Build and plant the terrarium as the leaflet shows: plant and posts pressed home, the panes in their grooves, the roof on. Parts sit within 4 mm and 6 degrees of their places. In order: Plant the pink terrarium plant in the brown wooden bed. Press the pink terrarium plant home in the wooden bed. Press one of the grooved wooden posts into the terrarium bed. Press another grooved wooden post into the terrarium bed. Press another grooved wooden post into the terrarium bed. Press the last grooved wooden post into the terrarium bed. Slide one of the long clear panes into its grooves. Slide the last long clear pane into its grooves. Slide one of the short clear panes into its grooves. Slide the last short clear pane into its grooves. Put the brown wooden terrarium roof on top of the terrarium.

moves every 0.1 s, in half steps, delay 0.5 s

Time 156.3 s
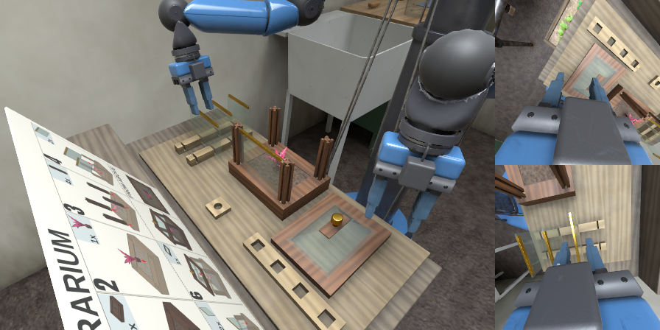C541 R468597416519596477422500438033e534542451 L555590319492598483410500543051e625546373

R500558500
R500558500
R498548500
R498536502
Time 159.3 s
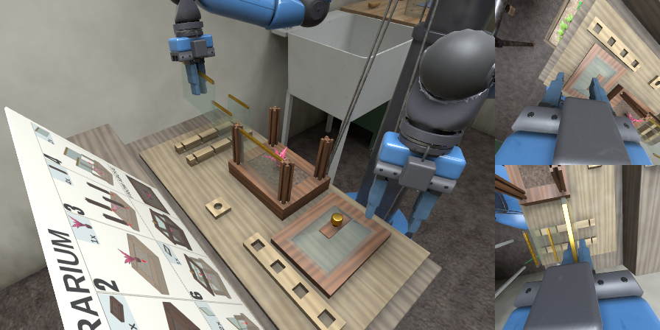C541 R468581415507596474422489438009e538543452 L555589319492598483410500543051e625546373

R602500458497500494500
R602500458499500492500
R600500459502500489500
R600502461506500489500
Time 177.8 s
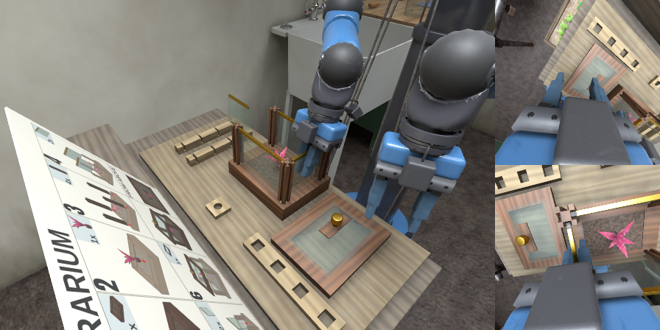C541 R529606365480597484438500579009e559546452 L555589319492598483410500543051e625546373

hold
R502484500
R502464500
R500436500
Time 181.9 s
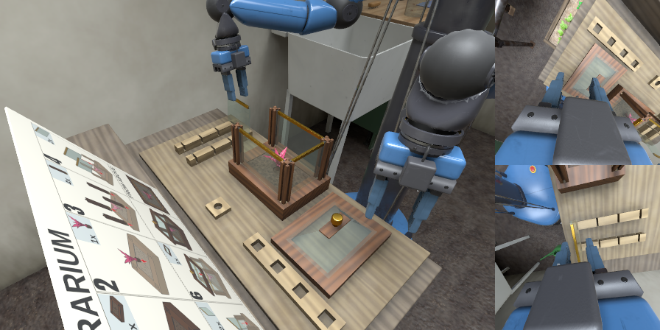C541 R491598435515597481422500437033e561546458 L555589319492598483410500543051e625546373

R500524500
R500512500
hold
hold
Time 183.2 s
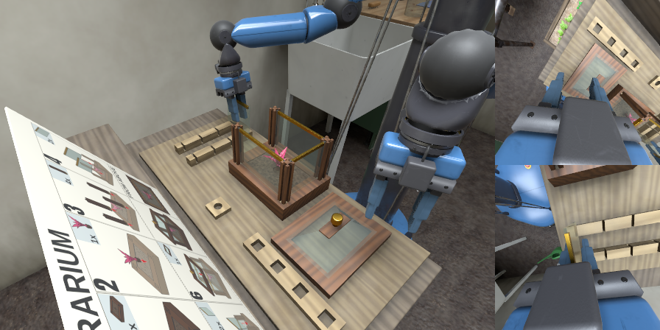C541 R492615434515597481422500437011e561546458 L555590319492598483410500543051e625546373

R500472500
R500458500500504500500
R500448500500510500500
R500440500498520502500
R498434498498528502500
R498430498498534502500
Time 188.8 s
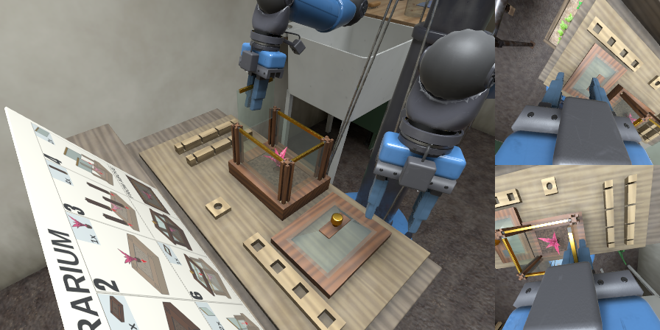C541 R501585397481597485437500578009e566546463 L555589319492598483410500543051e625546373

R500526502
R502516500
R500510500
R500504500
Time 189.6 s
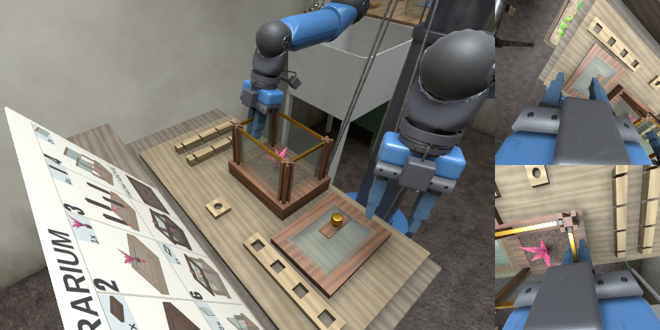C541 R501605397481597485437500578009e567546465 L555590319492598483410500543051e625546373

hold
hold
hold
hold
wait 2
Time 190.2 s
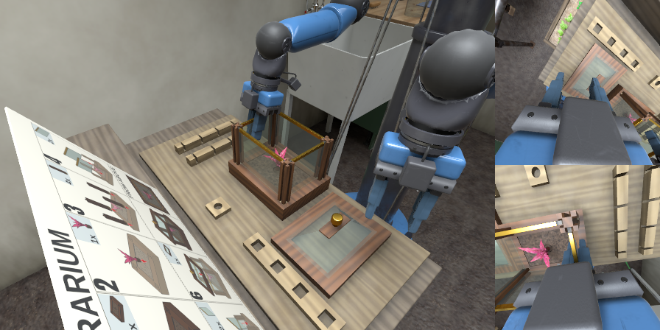C541 R501606397481597485437500578009e567546465 L555589319492598483410500543051e625546373

hold
hold
R500488500 L495504507
R500470500 L487510517
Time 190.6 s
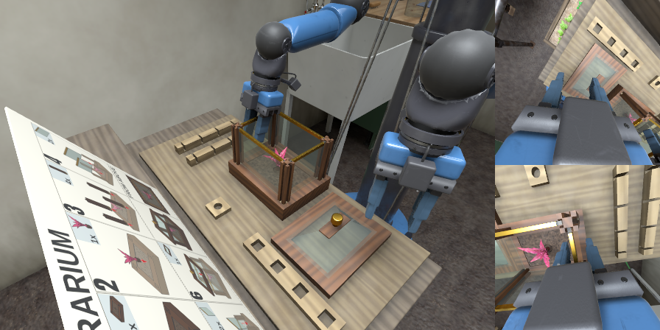C541 R501606397481597485437500578033e567546465 L555590319492598483410500543051e625546373

R500444500 L479516528
R498424502 L475520537
R487414507 L471524542
R472416513 L469524542
R446444527 L469524540
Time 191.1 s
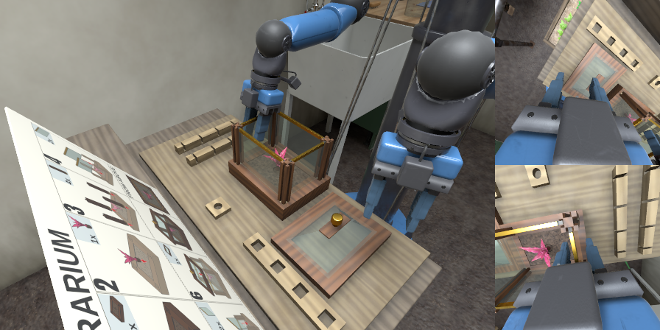C541 R501604397481597485437500578033e567546465 L554590320492598483410500543051e625546373

R422476537 L471522538
R409496544 L477518531
R407504546 L484512521
R409506546 L492506512
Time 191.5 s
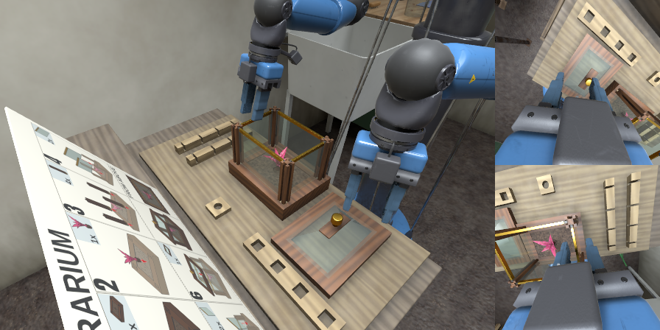C541 R499588398481597484437500578033e566546464 L548595329492598482410500543051e624546373

R411504545
R414504543
R422504539
R442504529
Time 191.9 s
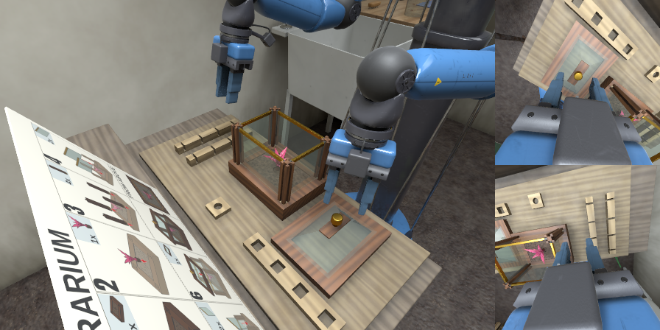C541 R482583406481597484437500578033e560546458 L542600336492598482410500543051e622545374

R465502517
R485500507
hold
hold
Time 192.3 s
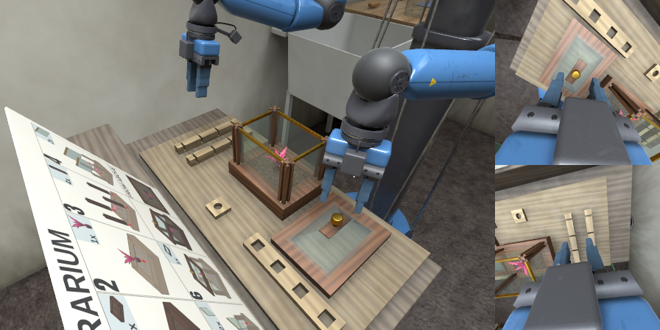C541 R463584416481597484437501578033e549545453 L542600337492598483410500543051e622545374

R502500500
hold
hold
R500502500
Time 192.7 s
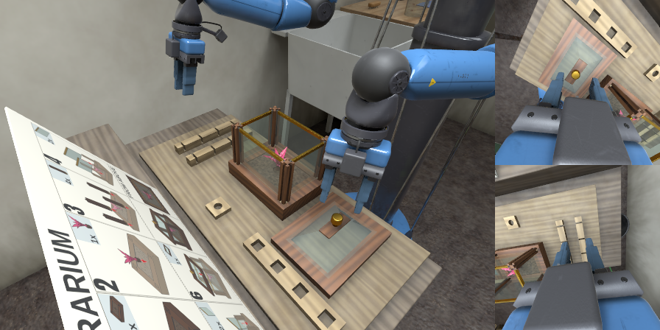C541 R456584419481597485437500578033e542544452 L542600337492598483410500543051e622545374

hold
hold
hold
L502514500
L502532498
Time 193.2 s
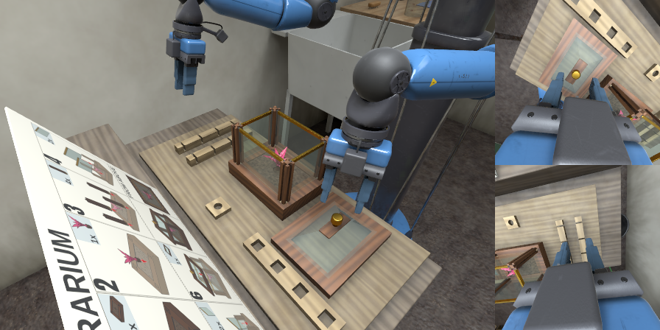C541 R457584419481597485437500578033e542544452 L542600337492598483410500543051e622545374

L502550498
L500560500
L500552500
L500534500
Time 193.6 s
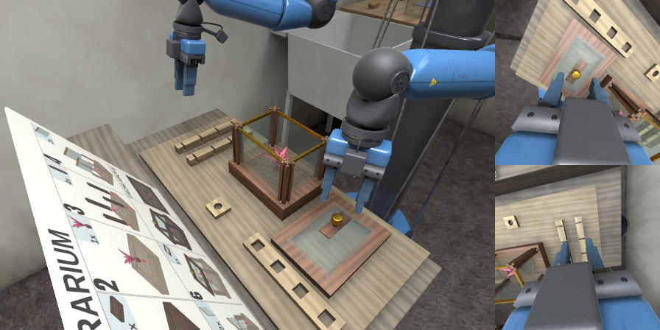C541 R457585419481597485437500578033e542544452 L542600337492598483410500543051e622545374

L502516502
L502504502
hold
L500498500500500500460
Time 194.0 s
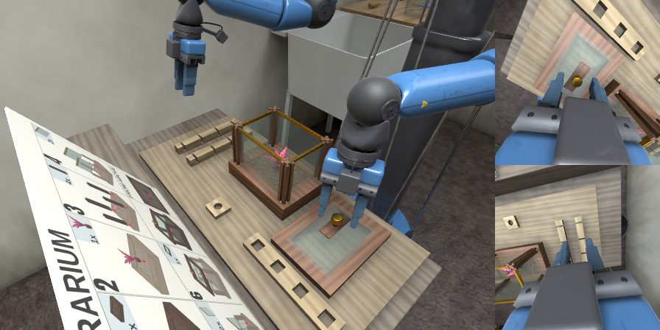C541 R457585419481597485437500578033e542544452 L542612337492598483410500543051e622545374

L500500500500500500460
L500500500500500500460
hold
hold
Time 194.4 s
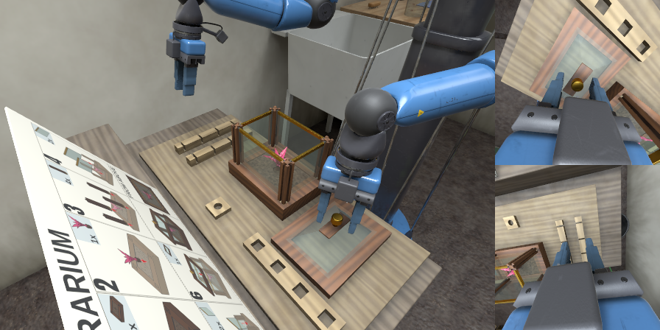C541 R457585419481597485437500578033e542544452 L542615337492598483410500543051e621545374

L500498500500500500464
hold
hold
hold
hold
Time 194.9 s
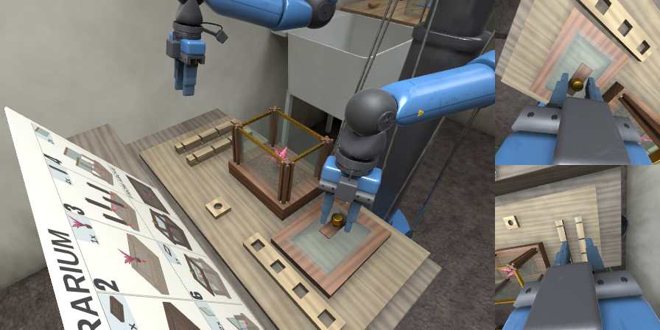C541 R457585419481597485437500578033e542544452 L542615337492598483410500543021e621545374

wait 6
L500484500
L500468500
L500450500
L502434502
L500416502
L500406500
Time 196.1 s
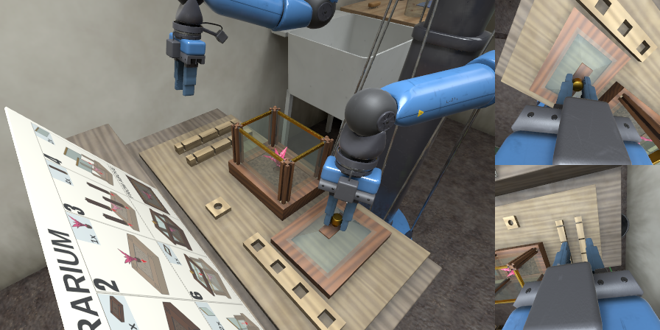C541 R457585419481597485437500578033e542544452 L542615337492598483410500543020e621545373

L500402500
L500404500
L496404503
L495410507500502500500
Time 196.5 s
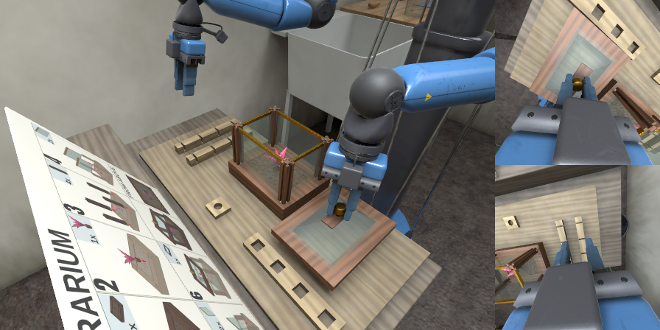C541 R457585419481597485437500578033e542544452 L542605337492598483410500543020e622545374

L491436516500514500500
L486468525500528500500
L481486530500534500500
L478494535500536500500
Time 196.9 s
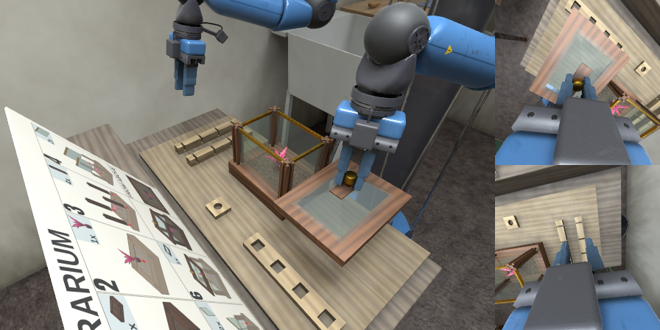C541 R457585419481597485437500578033e542544452 L542584337492598483410500543020e620545373

L476498537500538500500
L479500539500538500500
L479498539500536500500
L478498537500536500500
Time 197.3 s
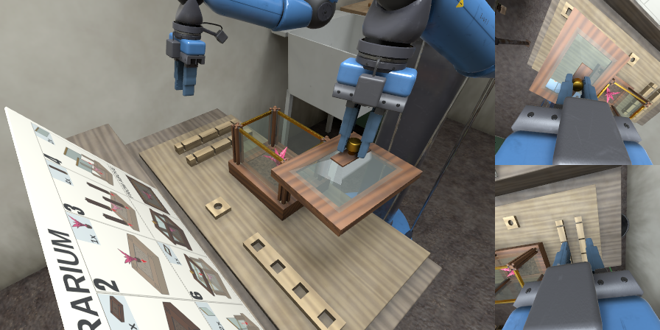C541 R457585419481597485437500578033e542544452 L540570340490598484415500553020e616544372

L478498537500538502500
L481498538500538502500
L481498538500536500500
L479498539500536500500
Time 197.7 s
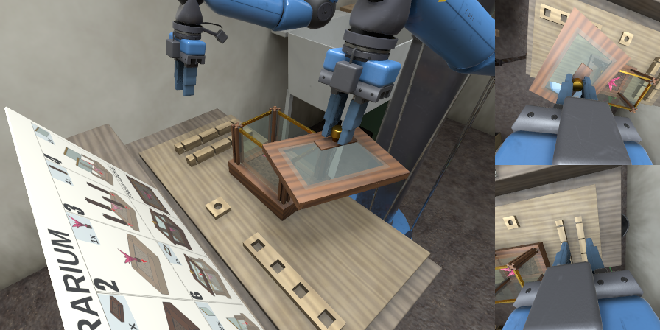C541 R457585419481597485437500578033e542544452 L535570349486598487436500577020e614544373

L478498537500536500500
L480498536500538500500
L481498538500538500500
L481498538500536502500
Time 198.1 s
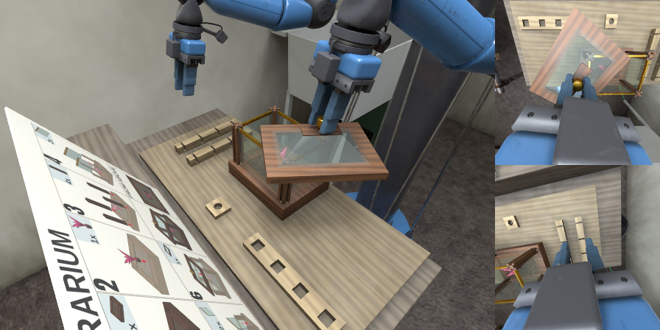C541 R457585419481597485437500578033e542544452 L531570356482598492457500590020e613544374

L479498539502536502500
L481498538500536500500
L480498536500536500500
L480498536500538500500
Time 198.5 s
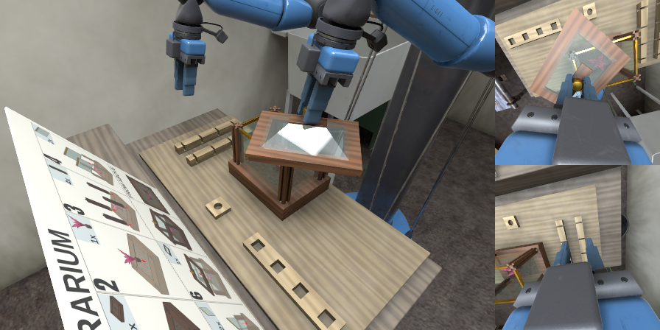C541 R457585419481597485437500578033e542544452 L526570364481598497484500599020e610543375

L484500532500536500500
L487502529500534500500
L490504522500524500500
L493508518500514502500
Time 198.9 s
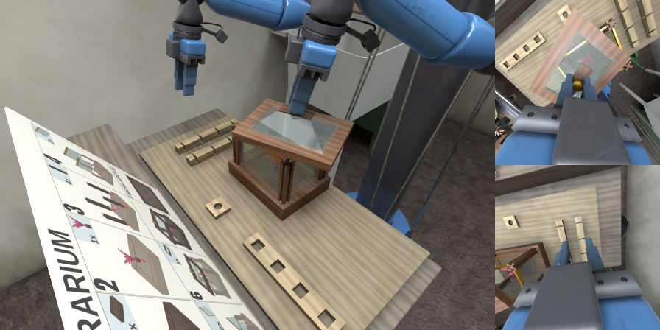C541 R457585419481597485437500578033e542544452 L522570373480598502512500599020e607542376

L494516513500508502500
L497518507
L500512502
hold
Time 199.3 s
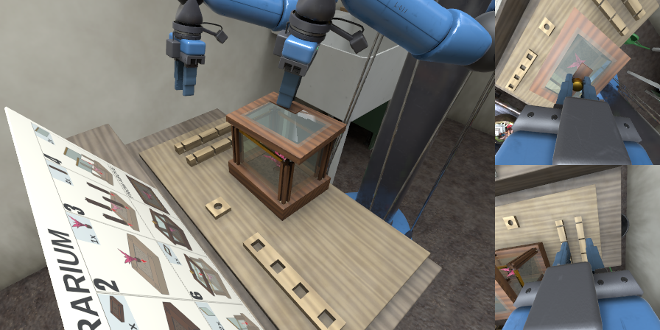C541 R457585419481597485437500578033e542544452 L518570380482598508539500592020e603541377

hold
hold
L500500500
L500502500500498498500
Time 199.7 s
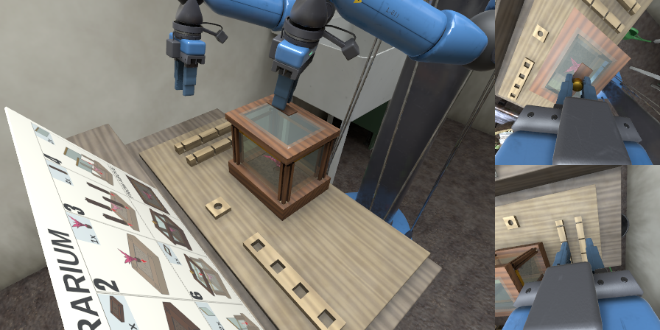C541 R457585419481597485437500578033e542544452 L516574383482598509545500589020e603541377

L502506500
L502506500502500498500
L502508500
L500508500
L500508502
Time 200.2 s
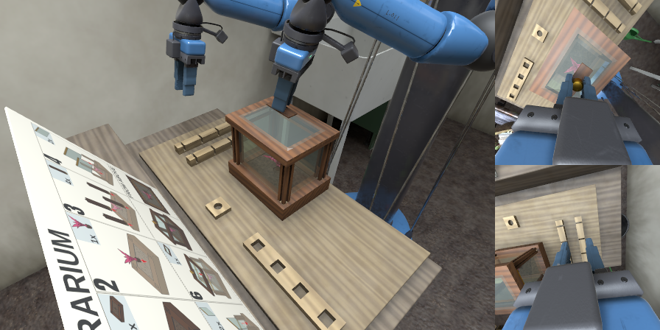C541 R457585419481597485437500578033e542544452 L516575383482598509545500589020e603541377

L500506502
L502506500
L502508500
hold
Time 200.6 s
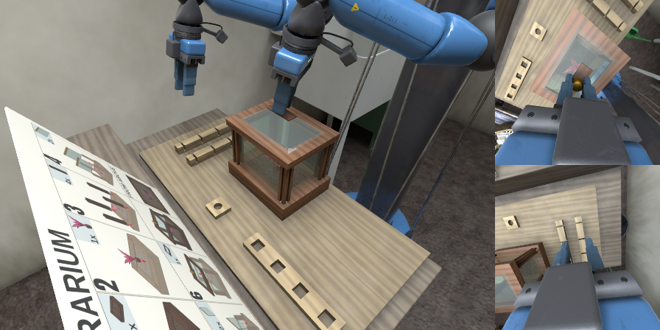C541 R457585419481597485437500578033e542544452 L516577383484598509545499589020e603541377

hold
L500500500
hold
hold
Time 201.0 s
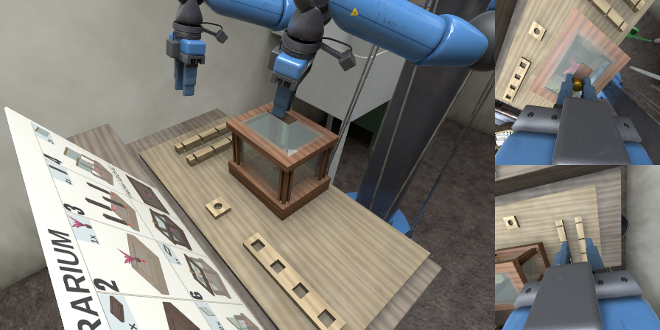C541 R457585419481597485437500578033e542544452 L516579383483598509545499589020e603541377

L500502500500500500529
hold
hold
hold
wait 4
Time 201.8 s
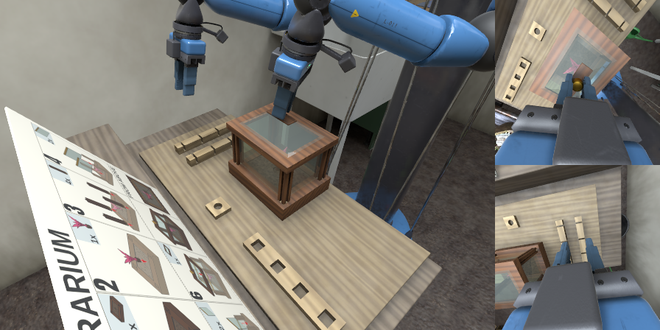C541 R457585419481597485437500578033e542544452 L516579383483598509545500589020e604541377

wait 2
L500484500
L502470498
L513454483
L526450465
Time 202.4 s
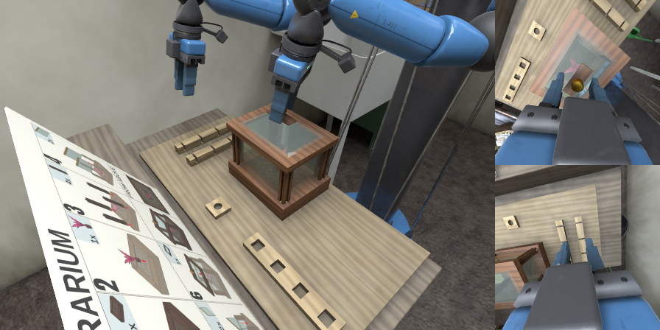C541 R457585419481597485437500578033e542544452 L516579383483598509545499589049e604541377

L544466441498500500500
L557488422498500502500
L561498415498500502500
L561500413496500503500
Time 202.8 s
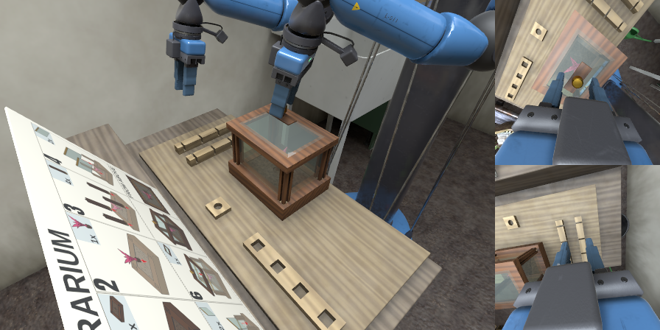C541 R457585419481597485437500578033e542544452 L517573381483598509545499589049e603541377

L561502413496500503500
L561502415
L558502418498500502500
L553502425
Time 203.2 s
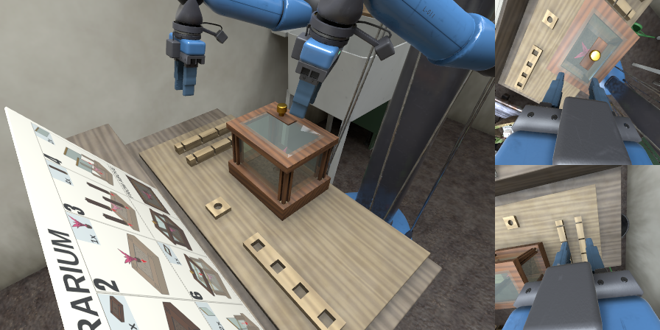C541 R457585419481597485437500578033e542544452 L527569368482598509545500589049e609543374

L538502444496498501500
L524500465
L511500484498500500500
L503500495
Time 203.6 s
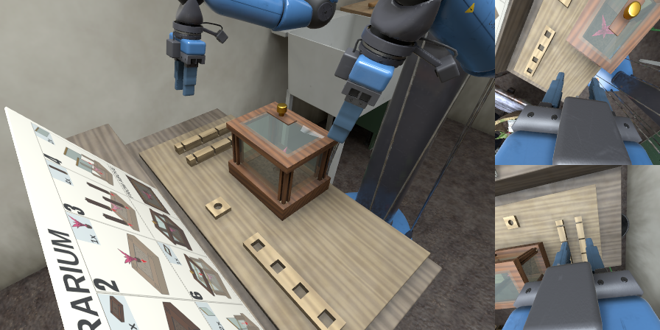C541 R457585419481597485437500578033e542544452 L540569350480598507545502589049e618545372

hold
hold
hold
hold
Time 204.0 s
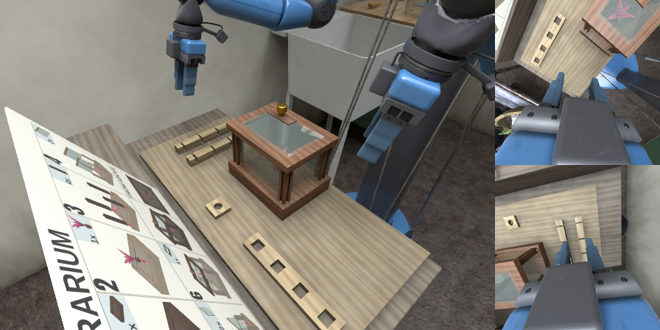C541 R457585419481597485437500578033e542544452 L548569339478597506544504590049e623545372

hold
hold
hold
hold
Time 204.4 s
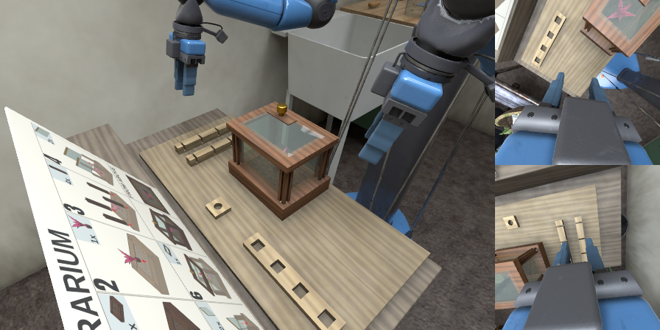C541 R457585419481597485437500578033e542544452 L548569339478597506544504589049e623545372

hold
hold
hold
hold
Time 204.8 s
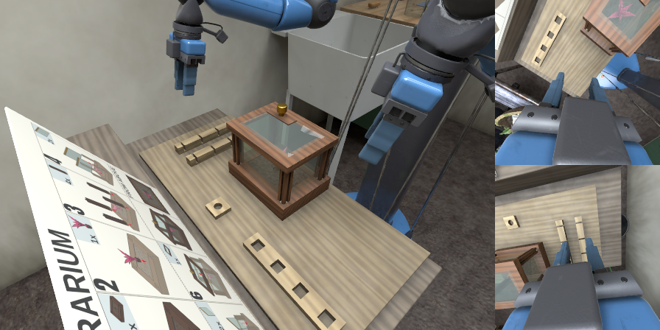C541 R457585419481597485437500578033e542544452 L548569339478597506544504589049e623545372

hold
